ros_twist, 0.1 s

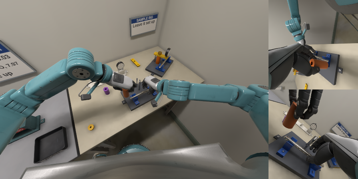R 450 -111 882, 20 10 -98, 91 35 22, 24, tips 16 27 125, 22 66 126, 4 66 126. L 411 8 955, 34 -5 -94, 14 99 0, 23, tips 14 -27 124, 21 -66 125, 4 -64 125. Base. Head -6 55. Camera 157 -7 1309, 57 -6 -82, -10 -99 0

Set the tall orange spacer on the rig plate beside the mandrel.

right_twist: {linear: {x: 0.000, y: -0.124, z: 0.071}, angular: {x: -0.30, y: 0.01, z: 0.64}}
right_gripper: {position: 0.026}
right_thumb: {thumb_x: 0.000, thumb_y: 0.000, thumb_z: 0.000}
right_index: {index_x: 0.000, index_y: 0.000, index_z: 0.000}
right_middle: {middle_x: 0.000, middle_y: 0.000, middle_z: 0.000}
left_twist: {linear: {x: 0.133, y: -0.136, z: 0.096}, angular: {x: 0.01, y: 0.02, z: 0.52}}
left_gripper: {position: 0.008}
left_thumb: {thumb_x: 0.000, thumb_y: 0.000, thumb_z: 0.000}
left_index: {index_x: 0.000, index_y: 0.000, index_z: 0.000}
left_middle: {middle_x: 0.000, middle_y: 0.000, middle_z: 0.000}
cmd_vel: {linear: {x: 0.000, y: 0.000}, angular: {z: 0.00}}
head: {pan: 0.00, tilt: 0.00}
